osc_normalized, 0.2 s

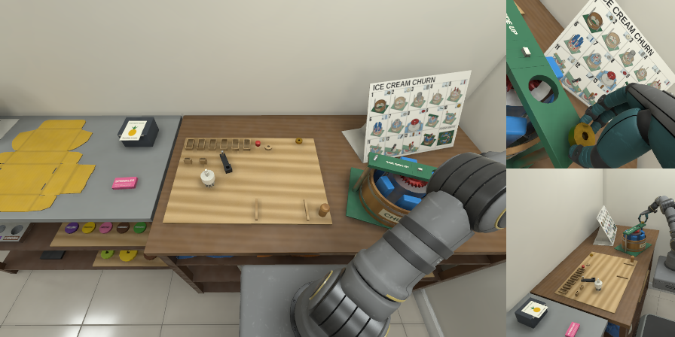R 367 -436 1051, 3 -1 -100, 100 1 3, 22, tips 12 22 104, 20 57 105, 5 57 105. Base. Head 0 52. Camera 14 158 1543, 61 0 -79, 0 -100 0

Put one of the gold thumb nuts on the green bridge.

[0.000, 0.000, 0.000, 0.000, 0.000, 0.000, 0.43, -0.011, -0.114, 0.032, 0.007, 0.064, 0.015, 0.000, 0.056, 0.019, 0.000, 0.000, 0.000, 0.000, 0.000]
